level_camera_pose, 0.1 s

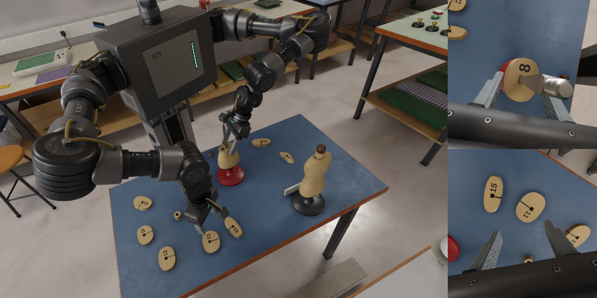R -129 687 370, 0 100 0, -43 1 -90, 67. L -52 636 649, -41 89 -19, -41 0 91, 59. Base. Camera 809, -8 71 70, 99 11 0
R468672343500600500457501410067 L487659412459589481459500591059 B500500500

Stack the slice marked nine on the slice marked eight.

R468672343500600500457500410067 L496658417459589481459500591059
